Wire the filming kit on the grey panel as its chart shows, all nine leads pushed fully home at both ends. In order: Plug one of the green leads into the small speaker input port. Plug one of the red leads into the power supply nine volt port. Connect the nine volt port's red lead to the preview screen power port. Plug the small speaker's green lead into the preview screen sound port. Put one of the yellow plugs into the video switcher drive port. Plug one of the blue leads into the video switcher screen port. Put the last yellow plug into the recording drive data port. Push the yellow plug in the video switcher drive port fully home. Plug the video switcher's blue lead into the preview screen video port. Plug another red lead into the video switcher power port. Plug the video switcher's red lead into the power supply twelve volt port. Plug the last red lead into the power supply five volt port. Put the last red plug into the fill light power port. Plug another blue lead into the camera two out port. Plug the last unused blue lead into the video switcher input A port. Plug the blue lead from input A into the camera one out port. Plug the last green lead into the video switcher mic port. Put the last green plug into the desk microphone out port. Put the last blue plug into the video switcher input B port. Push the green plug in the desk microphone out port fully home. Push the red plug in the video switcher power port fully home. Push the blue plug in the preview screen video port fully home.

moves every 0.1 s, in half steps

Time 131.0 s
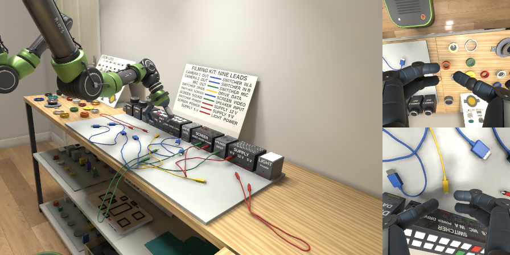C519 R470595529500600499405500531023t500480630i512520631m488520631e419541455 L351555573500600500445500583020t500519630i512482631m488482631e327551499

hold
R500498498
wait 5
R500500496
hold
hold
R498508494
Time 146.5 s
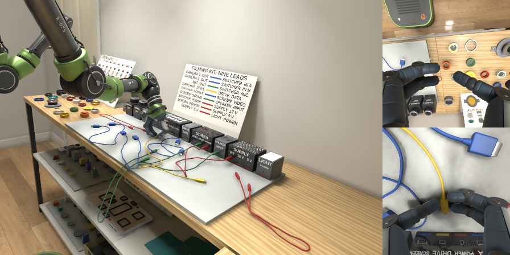C519 R469609524499600500422500563018t500480628i512513629m488516631e420540457 L351555573500600500445500583020t500519630i512482631m488482631e327551499

Rt500496501i500513502
Rt500501501i500504501
Ri500499500
R500500498
R500502498t500501500
Ri500499500
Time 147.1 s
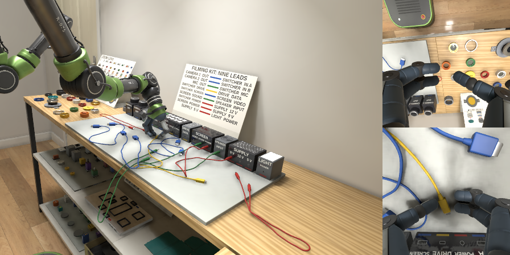C519 R469609524499600500422500563024t500479630i512520631m488520631e420540457 L351555573500600500445500583020t500519630i512482631m488482631e327551499

hold
hold
hold
R498484498
R498464498
R500442500500496500500
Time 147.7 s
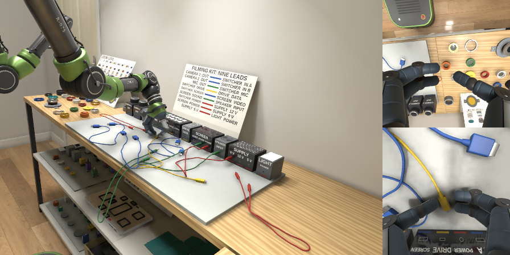C519 R469606524499600500422499563023t500479629i512520631m488520631e420540457 L351555573500600500445500583020t500519630i512482631m488482631e327551499

R502430502500492500500
R506436504500482500500
R508452506500472500500
R510470508500466500500
R512482510500464500500
